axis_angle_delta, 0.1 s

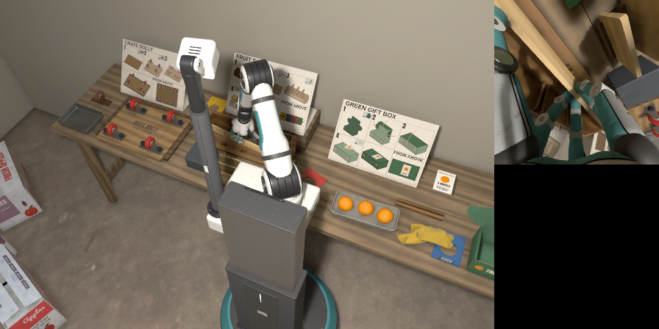R 439 369 136, 3 18 -98, 0 98 18, 82, tips 0 -118 127, 10 -3 147, 10 11 149, -10 10 149, -9 -3 147. Base. Camera -729 -339 1653, 54 32 -78, 44 -90 -7

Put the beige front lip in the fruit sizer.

position: 0.2 -0.8 -0.8; rotation: -0.89 -0.47 0.01 2.2; gripper: 6.7; thumb: 0.0 0.0 0.0; index: -1.1 0.4 -0.6; middle: -0.8 -0.5 -0.4; ring: 0.7 -0.5 -0.4; little: 1.0 0.4 -0.6
base: 0.0 0.0 0.0
